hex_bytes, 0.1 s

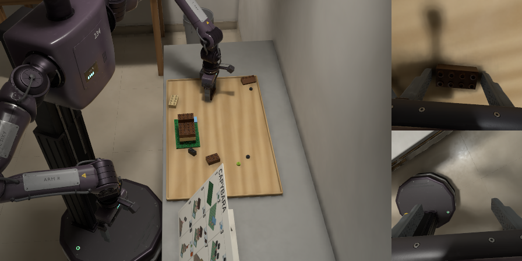R -279 1173 701, 0 100 0, -37 0 -93, 110. L 34 1261 1405, 0 100 0, -31 0 -95, 80. Base. Camera 1286, -2 73 68, 100 3 0

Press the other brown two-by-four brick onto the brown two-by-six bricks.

8008008008008008000007F87FF7FF800800800A3F800800800
